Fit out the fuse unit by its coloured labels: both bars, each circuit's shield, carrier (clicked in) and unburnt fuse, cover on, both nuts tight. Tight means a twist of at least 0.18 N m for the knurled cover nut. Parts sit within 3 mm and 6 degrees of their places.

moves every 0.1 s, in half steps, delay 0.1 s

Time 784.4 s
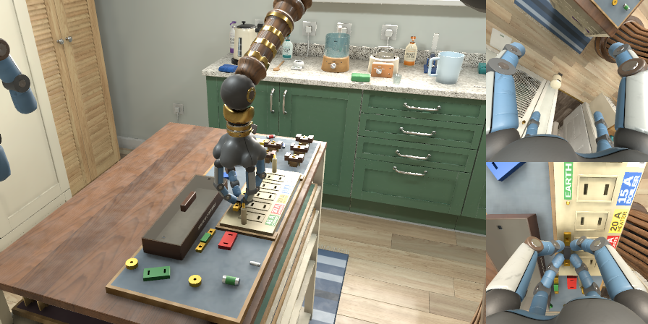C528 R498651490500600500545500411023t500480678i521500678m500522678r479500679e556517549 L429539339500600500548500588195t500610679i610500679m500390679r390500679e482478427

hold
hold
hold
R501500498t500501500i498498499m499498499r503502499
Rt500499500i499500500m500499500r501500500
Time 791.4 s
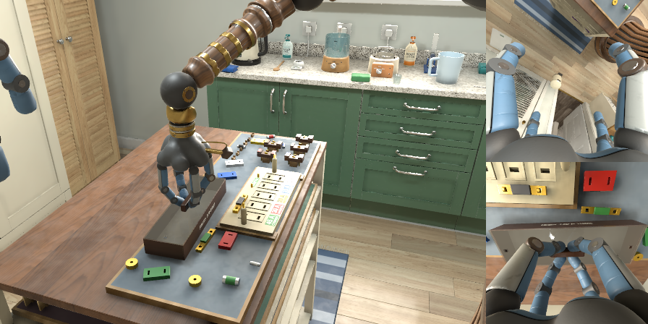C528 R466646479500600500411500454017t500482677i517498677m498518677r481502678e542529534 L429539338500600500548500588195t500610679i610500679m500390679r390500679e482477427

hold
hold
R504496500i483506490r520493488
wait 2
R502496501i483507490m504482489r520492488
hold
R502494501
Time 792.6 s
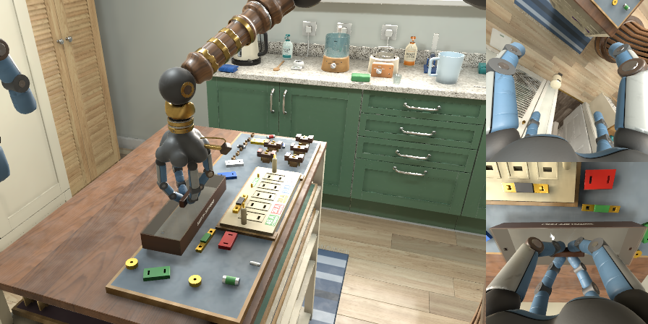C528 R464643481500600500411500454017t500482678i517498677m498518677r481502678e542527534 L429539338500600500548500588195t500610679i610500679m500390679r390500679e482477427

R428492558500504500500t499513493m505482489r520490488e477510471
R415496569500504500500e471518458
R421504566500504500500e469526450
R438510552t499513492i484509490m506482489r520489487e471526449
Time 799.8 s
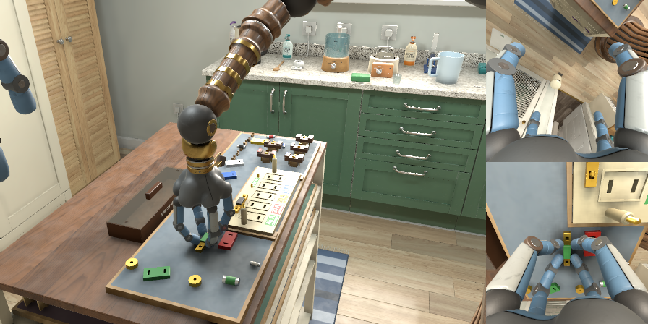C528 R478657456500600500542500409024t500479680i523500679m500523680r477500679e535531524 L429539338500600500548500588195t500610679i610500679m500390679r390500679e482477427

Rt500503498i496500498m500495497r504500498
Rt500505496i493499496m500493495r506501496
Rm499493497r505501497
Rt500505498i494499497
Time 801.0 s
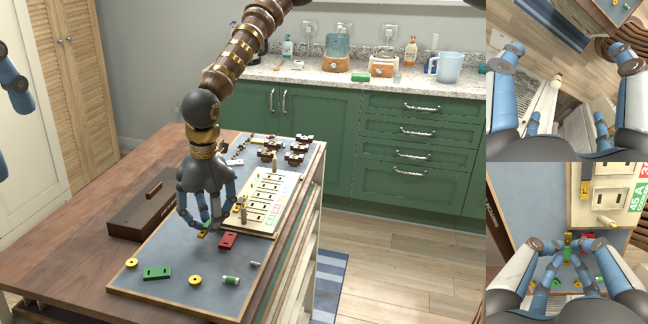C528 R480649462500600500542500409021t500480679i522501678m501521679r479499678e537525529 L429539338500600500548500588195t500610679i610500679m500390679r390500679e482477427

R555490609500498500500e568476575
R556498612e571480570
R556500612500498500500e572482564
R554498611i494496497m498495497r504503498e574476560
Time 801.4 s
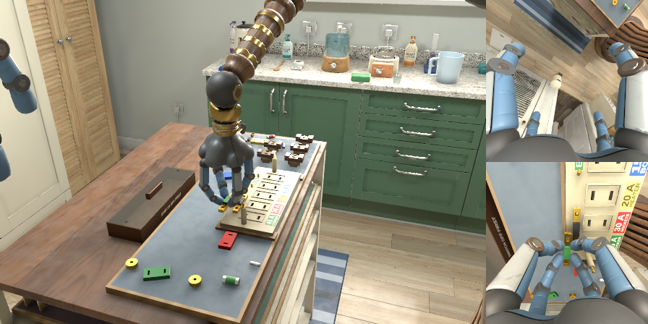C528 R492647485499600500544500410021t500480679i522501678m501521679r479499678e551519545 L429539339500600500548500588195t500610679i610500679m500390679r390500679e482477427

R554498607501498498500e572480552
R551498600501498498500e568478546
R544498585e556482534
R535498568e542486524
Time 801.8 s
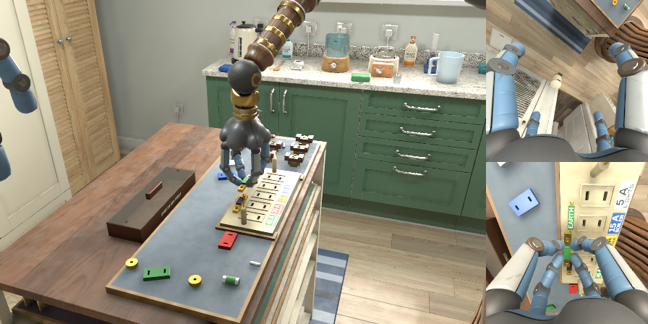C528 R504647510500600500545500411021t500480679i522500678m501521678r479499678e571512559 L429539339500600500548500588195t500610679i610500679m500390679r390500679e482477427

R524498551501498498500
R519500536
R512500523
R508502514i494497498m497495498
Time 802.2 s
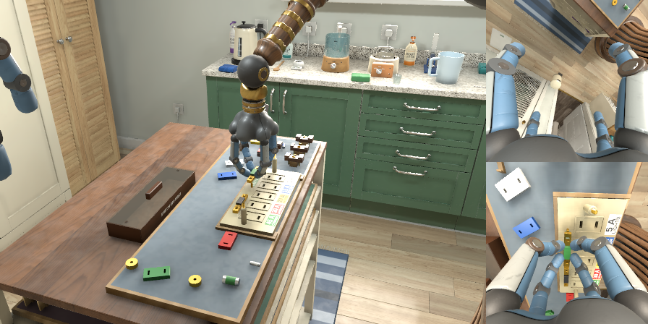C528 R508647518500600500546500411021t500480679i522500678m501521678r479500678e576511562 L429539339500600500548500588195t500610679i610500679m500390679r390500679e482477427

R504502505
R504502500
hold
hold
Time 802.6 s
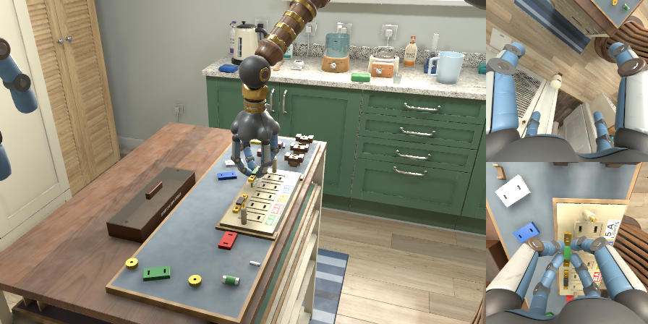C528 R509648520500600500546500411021t500480679i522500679m500521679r479500678e577511562 L429539339500600500548500588195t500610679i610500679m500390679r390500679e482477427

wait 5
R500498496
hold
hold
R501498498
hold
hold
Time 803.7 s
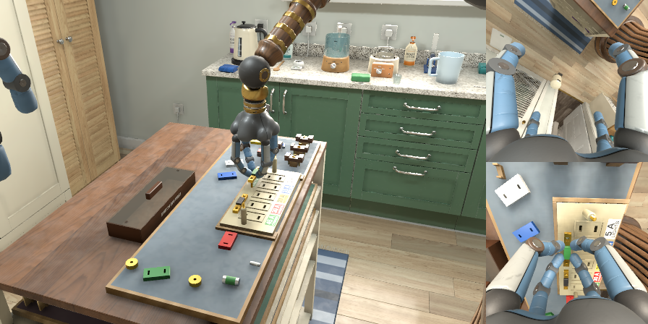C528 R509648520500600500546500411021t500480679i522500679m500521679r479500678e577511562 L429539339500600500548500588195t500610679i610500679m500390679r390500679e482477427

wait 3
R503500499500498500500
R503504499500496500500
R503508499e503518499
R501510498e509528500
R501510498e513534501
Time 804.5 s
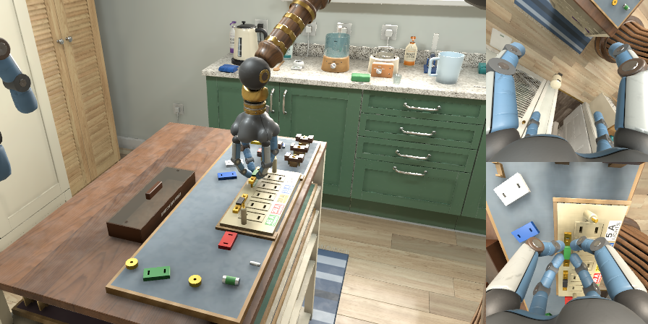C528 R509650520501600500547500412021t500480679i522500679m500521679r479500678e578514562 L429539339500600500548500588195t500610679i610500679m500390679r390500679e482477427

R503508499e513530501
Re503514499
hold
R501498498
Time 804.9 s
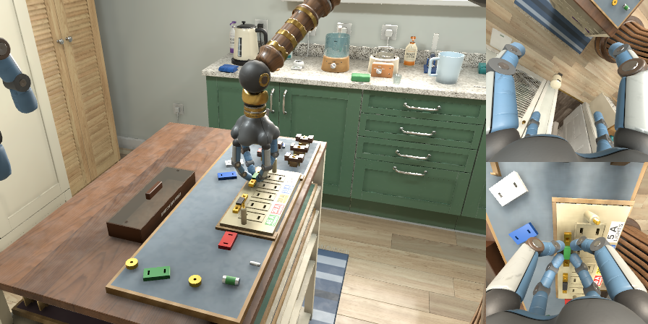C528 R509651520500600500547500412021t500480679i522500679m500521679r479500678e580517562 L429539339500600500548500588195t500610679i610500679m500390679r390500679e482477427

hold
hold
R501504498
R501510498
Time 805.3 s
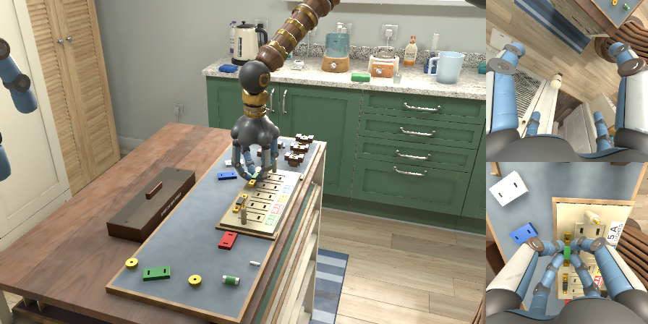C528 R509651520501600500547500412021t500480679i522500679m500521679r479500678e580517562 L429539339500600500548500588195t500610679i610500679m500390679r390500679e482477427

R501508498
hold
hold
Rt501503499i495498498m498497499r504503499
Rt500501499i498499499m499499499r501501499
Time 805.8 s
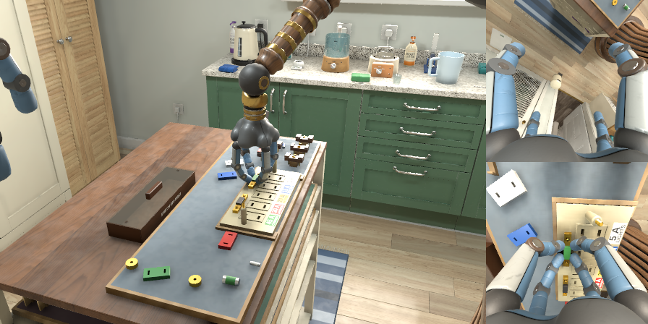C528 R509653520501600500547500412021t500480679i522500679m500521679r479500678e580519562 L429539339500600500548500588195t500610679i610500679m500390679r390500679e482477427

Rt500499500i501500500m500501500r499500500
Rt500499500m500501500
Rt500498500i502499500m500502500r498500500
Rt500497500i503499500m500503500r497500500
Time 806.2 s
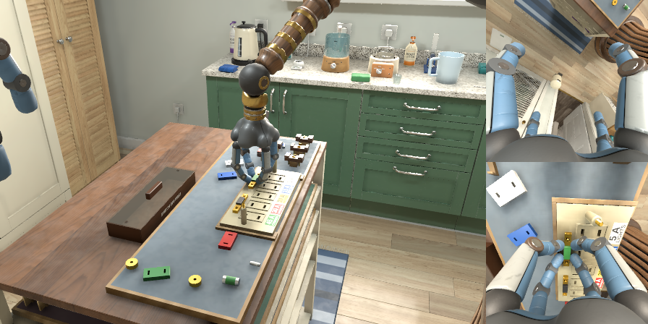C528 R509653520501600500547500412024t500479679i523501679m500522679r477499679e580519562 L429539339500600500548500588195t500610679i610500679m500390679r390500679e482477427

Rt500496500i504499500m500504500r496500500
Rt500496500i503500500
Ri501500500r499501500
hold
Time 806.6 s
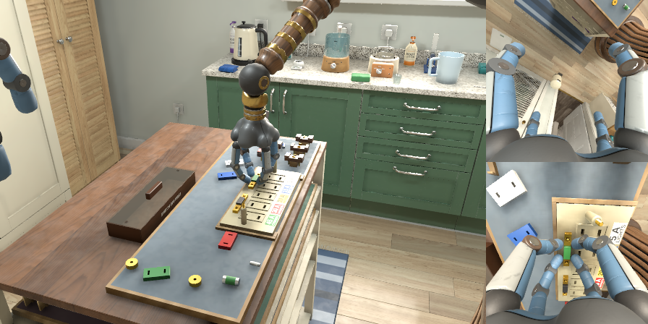C528 R509653520501600500547500412032t500474679i526500679m501526679r474499679e580519562 L429539339500600500548500588195t500610679i610500679m500390679r390500679e482477427

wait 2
R503486499t500495500i505500500m500506500r495500500
R500474500500504500500t500489500i511500500m499511500r489500500
R490466506500520500500t500489500i512500500m499512500r488500500
R475468516500542500500
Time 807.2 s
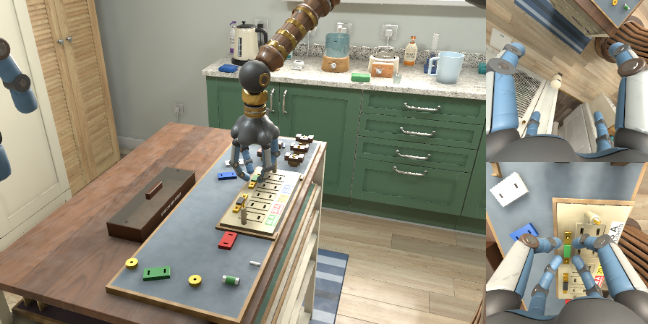C528 R508650520500600500546500411042t500469679i530500679m500530679r470500678e580517563 L429539339500600500548500588195t500610679i610500679m500390679r390500679e482477427

R456478528500564500500m500504500
R444492537500578500500e485526489
R442502538500580500500e472524484
R443504536502576501500
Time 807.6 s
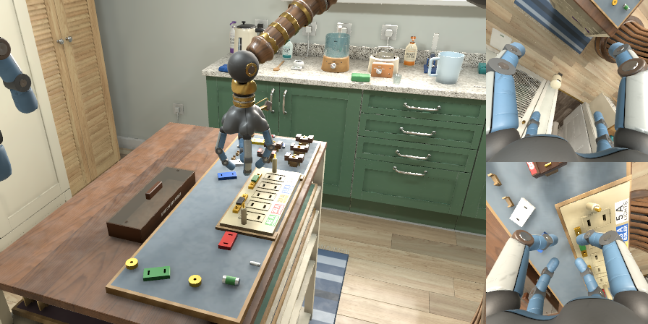C528 R500646526501600500504500400057t500462679i538500679m500538679r462500679e580519562 L429539339500600500548500588195t500610679i610500679m500390679r390500679e482477427

R455510527502564501500
R469514519502550501500
R482518511502536501500
R493518505501526503500
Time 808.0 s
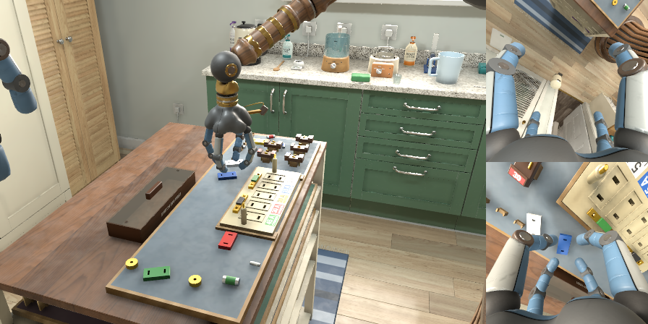C528 R489649533501600500453500412057t500462679i539500679m500538679r461500679e575526559 L429539339500600500548500588195t500610679i610500679m500390679r390500679e482477427

R499514502501518503500
R500508500502512501500
R501504498e488502493
R501502498500502500500
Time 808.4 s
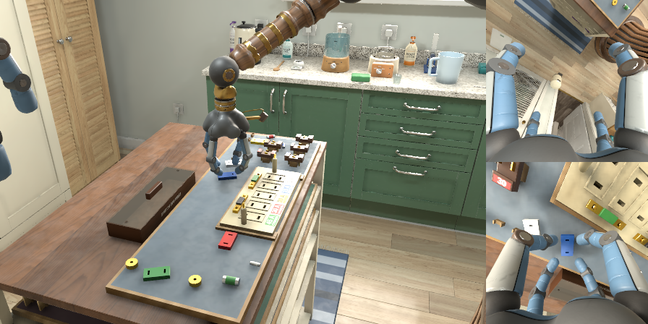C528 R488652534500600500442500418057t500462679i539500679m500538679r461500679e575528558 L429539339500600500548500588195t500610679i610500679m500390679r390500679e482477427

R501498498500502500500
hold
hold
hold
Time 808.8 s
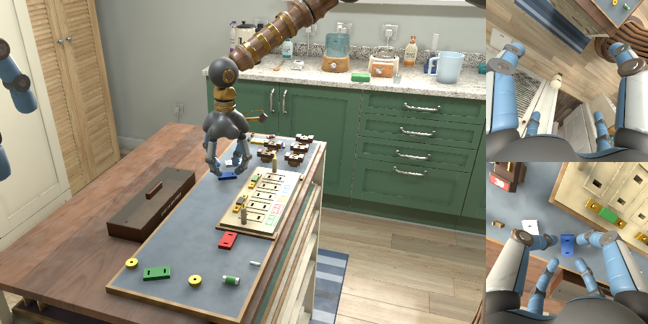C528 R488652534500600500441500419057t500462679i539500679m500538679r461500679e575528558 L429539339500600500548500588195t500610679i610500679m500390679r390500679e482477427

R502502497
R502506497
R502514497
R501520498
R501520498
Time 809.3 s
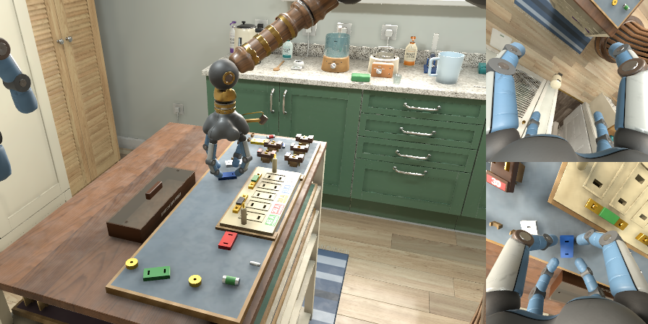C528 R488655533500600500441500419057t500462679i539500679m500538679r461500679e574530557 L429539339500600500548500588195t500610679i610500679m500390679r390500679e482477427

R502514497
R502506497
hold
hold
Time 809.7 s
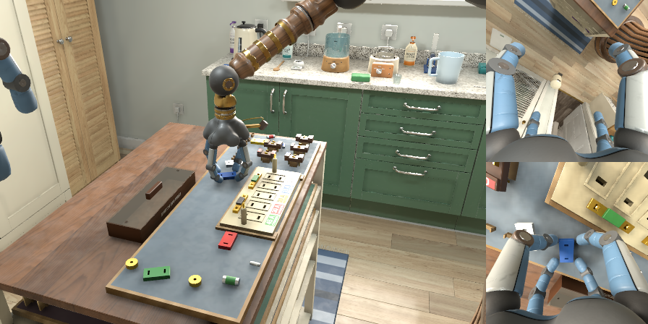C528 R488658533500600500441500419057t500462679i539500679m500538679r461500679e574532556 L429539339500600500548500588195t500610679i610500679m500390679r390500679e482477427

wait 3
Rt500506500i495500500m500496500r504500500
hold
Rt500506500i495500500m500496500r504500500
Rt500506500i495500500m500495500r504500500
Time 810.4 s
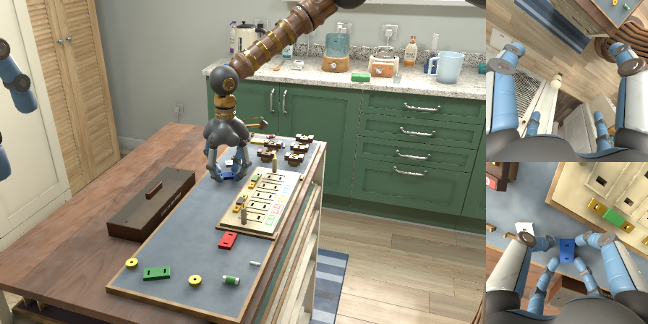C528 R488658533500600500441500419049t500467679i535500679m500535679r464500679e574531557 L429539339500600500548500588195t500610679i610500679m500390679r390500679e482477427

Rt500501500i499500500r504500500
Rm500495500r504500500
Rt500503499i497499499m500499500r501500500
Rt500507498i492499497m500495498r504500498
Rt500507497m500495497r505501497
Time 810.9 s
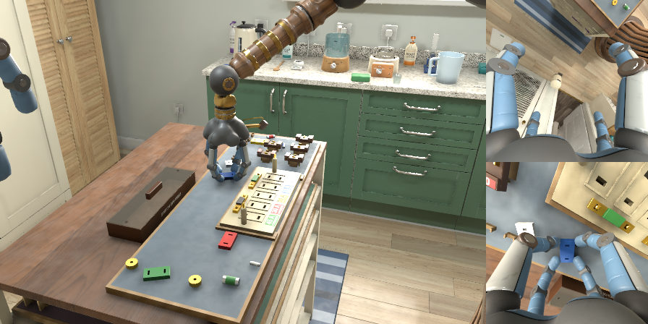C528 R488657533500600500441500419045t500469680i534501679m500533679r467500679e574531557 L429539339500600500548500588195t500610679i610500679m500390679r390500679e482477427

Ri492499497m500494497
Rt500505498
Ri493497497m499495498r503501499
hold
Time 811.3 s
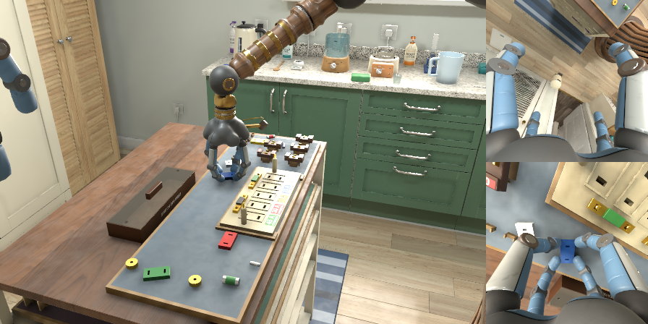C528 R488658533500600500441500419042t500471679i533502679m501532678r469499678e574531557 L429539339500600500548500588195t500610679i610500679m500390679r390500679e482477427

R501492498
R501484498500502500500
R508470493500506500500
R520454486500514500500e511472513
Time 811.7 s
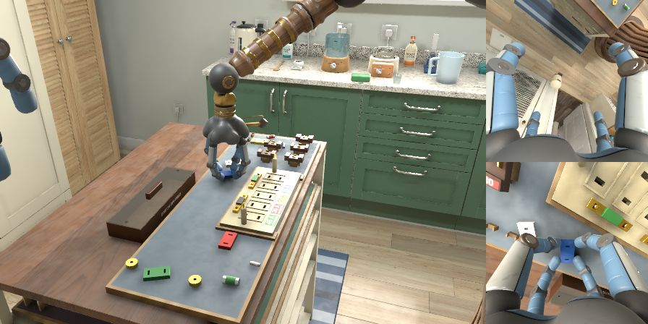C528 R488655533500600500440500420041t500471679i532502679m501532678r468499678e574531557 L429539339500600500548500588195t500610679i610500679m500390679r390500679e482477427

R543452474500522500500e521468519
R571464455500528500500e540478523
R591480441500532500500e550494521
R595492439500534500500e550506517
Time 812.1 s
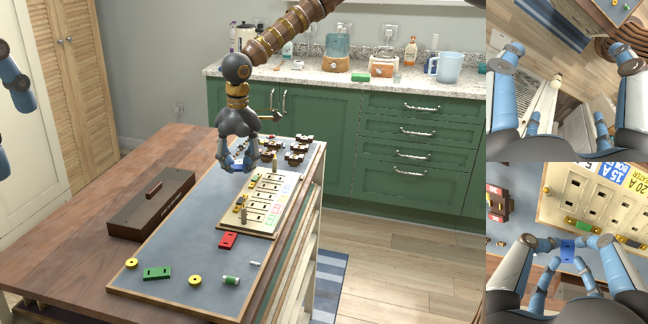C528 R499647526500600500427500432041t500471679i532502679m501532678r468499678e581524562 L429539339500600500548500588195t500610679i610500679m500390679r390500679e482477427

R585500443498530499500i494496498m498495498r504502499e544516511
R569500452498524499500e533514507
R552504465499518497500
R533510478499514497500
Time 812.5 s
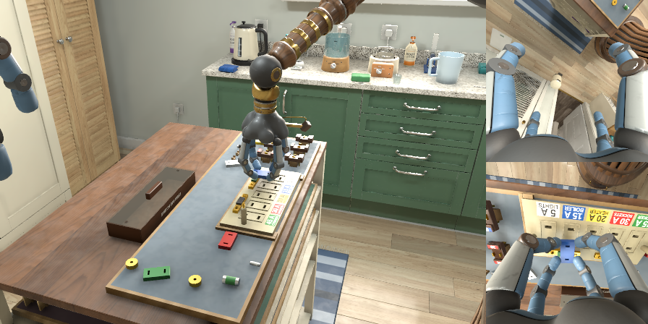C528 R516647515499600500414500448041t500471679i532502679m500532678r469500678e592526565 L429539339500600500548500588195t500610679i610500679m500390679r390500679e482477427

R520514486498508499500
R511514493498504499500
R504512498
R501506498
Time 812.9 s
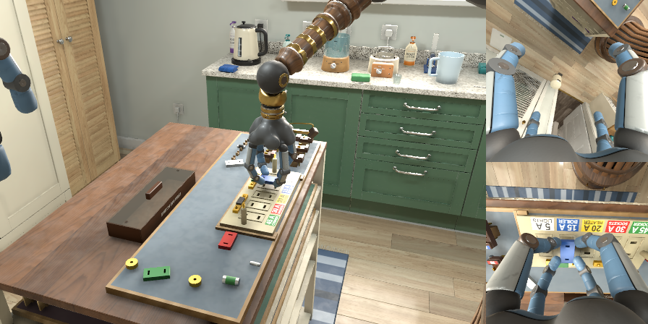C528 R520650513500600500412500453041t500471679i532502679m500532678r469500678e595529565 L429539339500600500548500588195t500610679i610500679m500390679r390500679e482477427

R501502498
hold
hold
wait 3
R504502498502500501500
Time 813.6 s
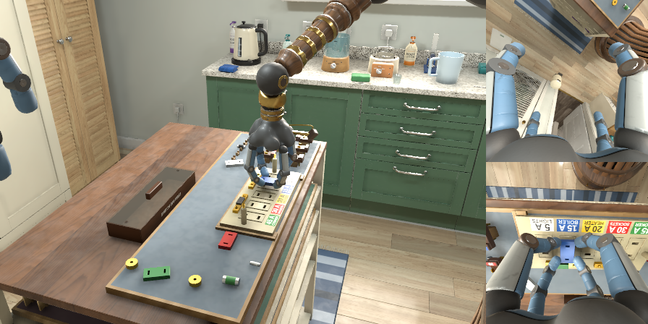C528 R520651513500600500412500453041t500471679i532502679m500532678r469500678e595530565 L429539339500600500548500588195t500610679i610500679m500390679r390500679e482477427

R504504498
R504506498
R501506498i493495497m497495498r504503498
R501504498
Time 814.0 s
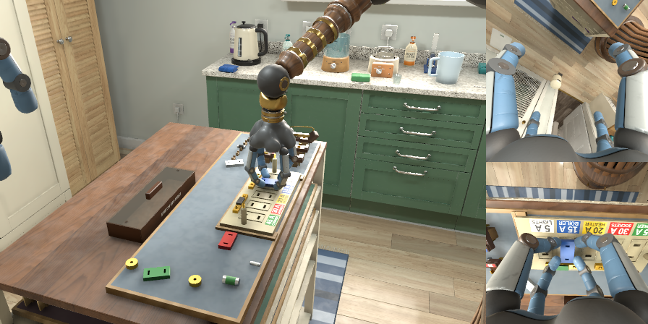C528 R520652513500600500412500453041t500471679i532502679m500532678r469500678e595530564 L429539339500600500548500588195t500610679i610500679m500390679r390500679e482477427

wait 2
Rt500503499i495497498m498497499r503502499
Rt500501500i498499500m499499500r501501500
Rt500499500i501500500m500501500r499500500
Rt500499500i501500500m500501500r499500500
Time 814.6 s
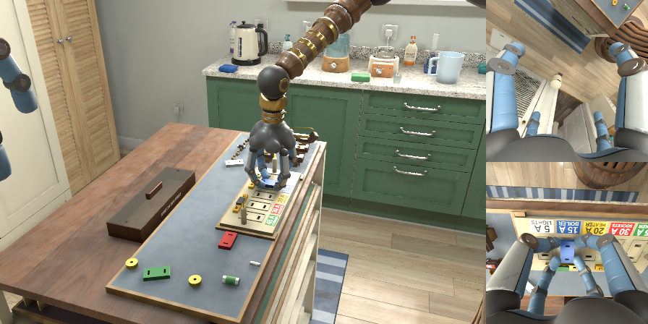C528 R520653513500600500412500453043t500470680i533502679m501532679r468500678e595531564 L429539339500600500548500588195t500610679i610500679m500390679r390500679e482477427

Rt500498500i502499500m500502500r498500500
Rt500497500i502499500m500503500r497500500
Rt500496500i504499500m500504500r496500500
Rm500502500r498500500
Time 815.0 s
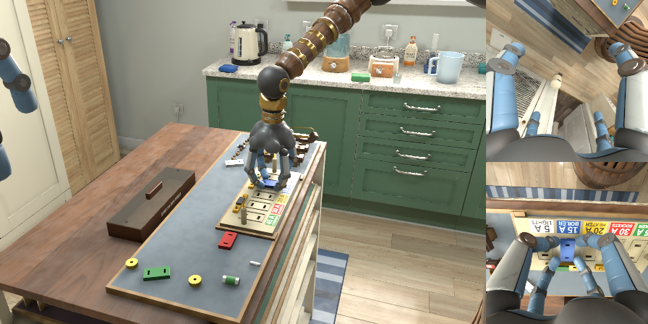C528 R520653513500600500412500453049t500466680i536501679m501535679r465500678e595531564 L429539339500600500548500588195t500610679i610500679m500390679r390500679e482477427

Rt500496499i501500499
Rt500498499i500499499r499500500
Rm499501500
Ri500499500
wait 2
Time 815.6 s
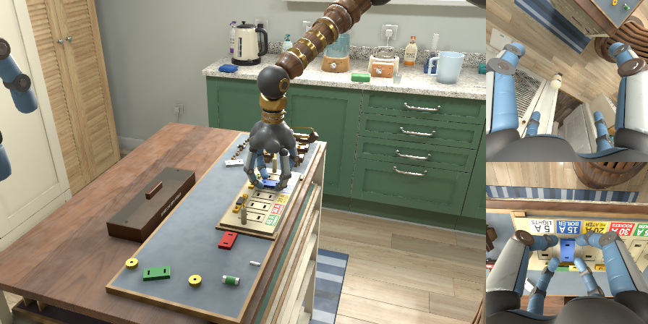C528 R520653513500600500412500453054t500463679i537500678m500537679r464500678e595531564 L429539339500600500548500588195t500610679i610500679m500390679r390500679e482477427

R501500498500504500500
R501500498500506500500
R501498498500506500500
hold
hold
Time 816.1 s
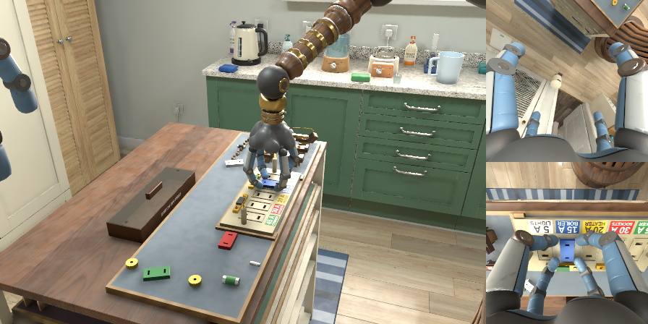C528 R520653513500600500410500456054t500463679i537500679m500537679r464500678e595532564 L429539339500600500548500588195t500610679i610500679m500390679r390500679e482477427

hold
Rt500504500i496500500m500496500r504500500
hold
Rt500504500i496500500m500496500
Rt500504500i496500500m500495500r504500500
Rt500505500i495500500m500495500r504500500
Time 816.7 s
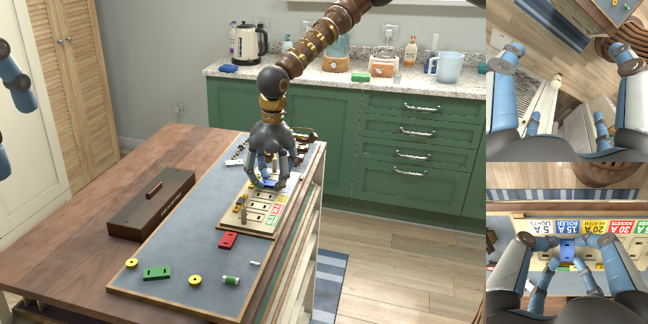C528 R520653513500600500410500457046t500467679i534500679m500533679r467500678e595532564 L429539339500600500548500588195t500610679i610500679m500390679r390500679e482477427

Rt500499500i501500500m500495500
Rm500501500r504500501
Rr504500500
Rt500503499i497499499m500496498r501501499
Rt500506498i492499497m500491497r504501497
hold
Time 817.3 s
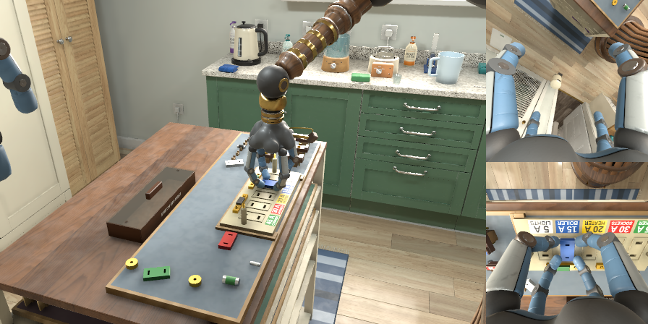C528 R520652513500600500410500457045t500467679i534501679m500532679r472499679e595531564 L429539339500600500548500588195t500610679i610500679m500390679r390500679e482477427

Rm499493498
Ri496499499m499495498r504501498
Rm498495498
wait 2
R499500497
hold
R499498497
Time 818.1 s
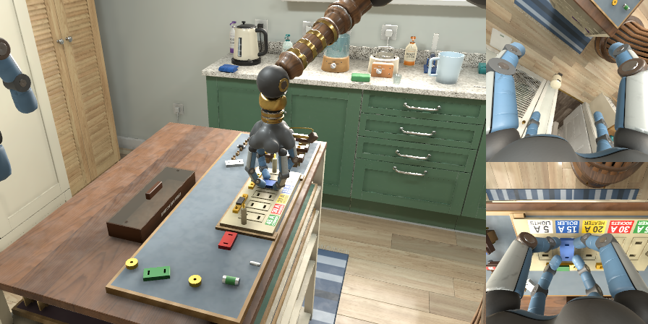C528 R520652513500600500410500457039t500469678i530501678m501528678r472499678e595531564 L429539339500600500548500588195t500610679i610500679m500390679r390500679e482477427

hold
R501500498
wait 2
Rt500502499m499496498r502502499
Rt500498500i501499500m499501499r498502500
Rt500495501i505499501m499507500r493502501
Rt500494501i506499501m499509501r491501502
Rt500494501i507499501
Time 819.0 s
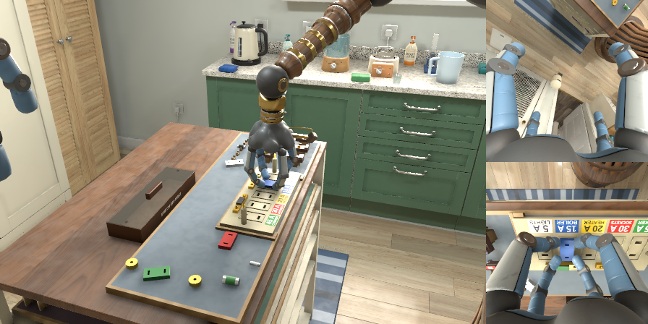C528 R519652513500600500410500457041t500468678i531501678m501529678r470500678e595532564 L429539339500600500548500588195t500610679i610500679m500390679r390500679e482477427

hold
Rt500499500i502500500r499500500
hold
Ri499500500
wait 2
R501486498t500499500i501500500m500502500r498500500
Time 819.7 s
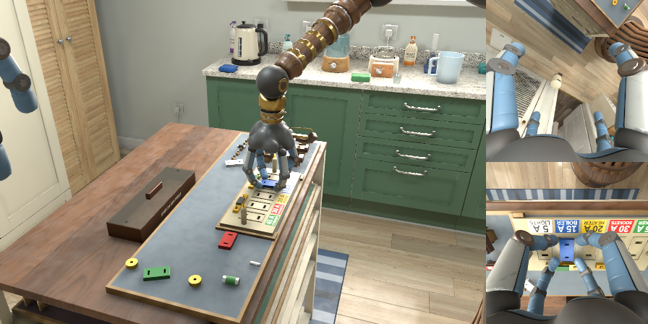C528 R519653513500600500410500457054t500463679i537500679m500537679r464500679e595532564 L429539339500600500548500588195t500610679i610500679m500390679r390500679e482477427

R500470500500498500500
R494448510500492500500e493462508
R483436525500486500500t500499500i501500500e490446510
R461450556500480500500e484450507
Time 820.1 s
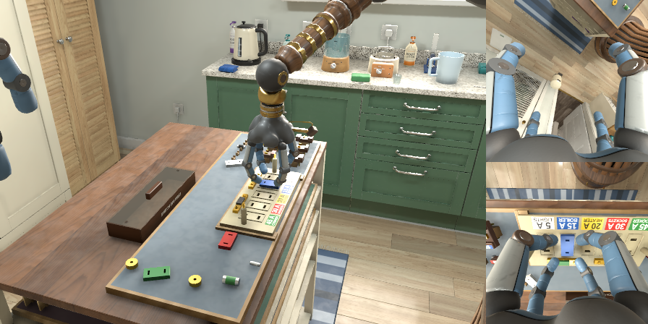C528 R519647514500600500411500454057t500462679i538500679m500538679r462500679e595527565 L429539339500600500548500588195t500610679i610500679m500390679r390500679e482477427

R444474583500474500500e477464501
R435488599500472500500
R435498599500472500500
R440506594500474500500
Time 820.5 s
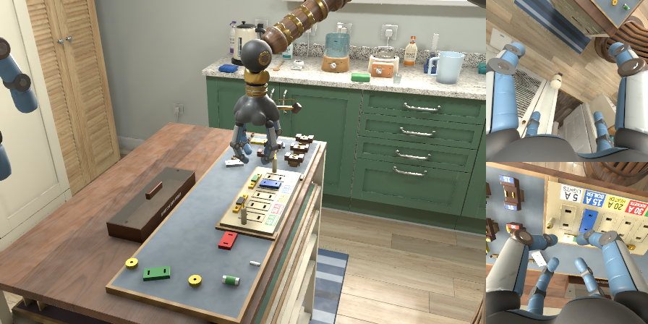C528 R508640530500600500421500439058t500461679i538500679m500539679r462500679e592518566 L429539339500600500548500588195t500610679i610500679m500390679r390500679e482477427

R444514588502476501500e462514486
R457528568502478501500e461522483
R471538543502482501500
R484538523503488502500
